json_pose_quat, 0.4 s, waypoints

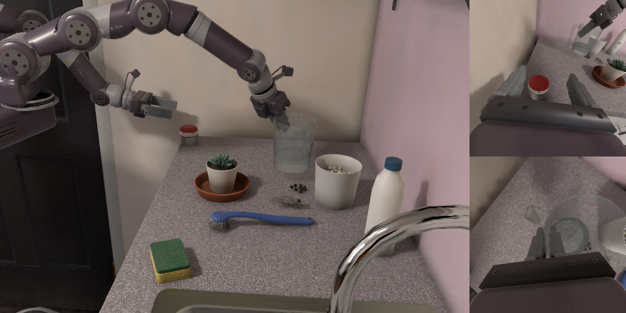R 440 -726 140, 48 -27 -84, -40 -91 6, 13. L 472 -340 124, 34 -92 -21, -94 -34 0, 82. Camera -681 -1048 563, 84 35 -41, 39 -92 2
{"right": {"position": [0.440, -0.726, 0.140], "rotation": [0.089, 0.939, -0.188, 0.273], "gripper": 0.013}, "left": {"position": [0.472, -0.340, 0.124], "rotation": [0.359, 0.636, -0.446, 0.517], "gripper": 0.082}}

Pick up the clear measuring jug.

{"right": {"position": [0.414, -0.584, 0.174], "rotation": [-0.021, 0.871, -0.270, 0.410], "gripper": 0.009}, "left": {"position": [0.471, -0.339, 0.124]}}
